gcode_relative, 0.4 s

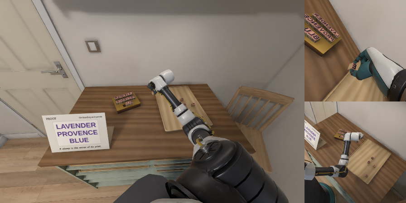R 552 -489 952, 8 -10 -99, 99 -11 10, 9, tips 15 29 124, 16 63 125, 6 44 63, -10 42 56, -22 42 51. Base. Head -40 42. Camera 68 -59 1470, 55 -47 -69, -64 -77 1

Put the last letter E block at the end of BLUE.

G91 G1 X30.9 Y93.5 Z-2.7 A-0.2 B-2.8 C-2.4 S0.0
